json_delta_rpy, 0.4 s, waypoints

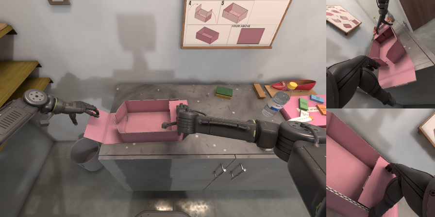R 519 -60 884, 10 0 -99, 99 -1 10, 81, tips 13 -31 89, 17 110 90, 3 111 91, -11 111 87, -26 105 70. L 503 360 907, 5 -12 -99, -41 90 -13, 81, tips 13 11 103, 18 -87 105, 3 -90 106, -10 -90 102, -24 -88 86. Base. Head 2 51. Camera 122 3 1468, 63 2 -78, 3 -100 0

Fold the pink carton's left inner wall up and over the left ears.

{"right": {"position": {"x": 1.1, "y": -0.5, "z": -15.6}, "rotation": {"roll": 0.0, "pitch": 0.5, "yaw": -0.5}, "thumb": {"thumb_x": 4.5, "thumb_y": 8.8, "thumb_z": 6.5}, "index": {"index_x": -0.1, "index_y": 0.0, "index_z": 0.1}, "middle": {"middle_x": 1.0, "middle_y": -20.0, "middle_z": 8.0}, "ring": {"ring_x": 0.0, "ring_y": 0.1, "ring_z": -0.1}, "little": {"little_x": 0.3, "little_y": -0.3, "little_z": 0.3}}, "left": {"position": {"x": 3.1, "y": 0.7, "z": -30.7}, "rotation": {"roll": -2.6, "pitch": -1.1, "yaw": -1.5}, "thumb": {"thumb_x": 0.0, "thumb_y": 0.1, "thumb_z": 0.0}, "index": {"index_x": 0.0, "index_y": -1.4, "index_z": -0.8}, "middle": {"middle_x": 0.0, "middle_y": 0.0, "middle_z": -0.5}, "ring": {"ring_x": 0.0, "ring_y": -0.2, "ring_z": 0.0}, "little": {"little_x": 0.0, "little_y": -0.2, "little_z": 0.2}}, "base": {"forward": 0.0, "left": -0.1, "turn_left": 0.0}, "head": {"pan": 0.0, "tilt": -0.1}}
